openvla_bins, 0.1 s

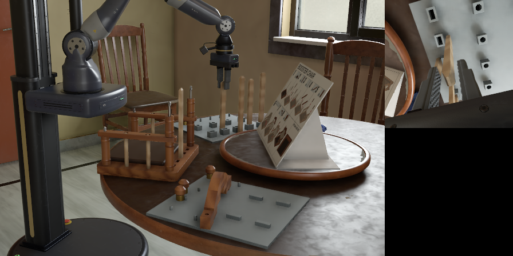R 117 -160 1838, -1 96 27, -62 -21 76, 26. Base. Camera 535, 1 -96 -27

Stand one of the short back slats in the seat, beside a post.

128 128 128 128 128 128 60 128 128 128
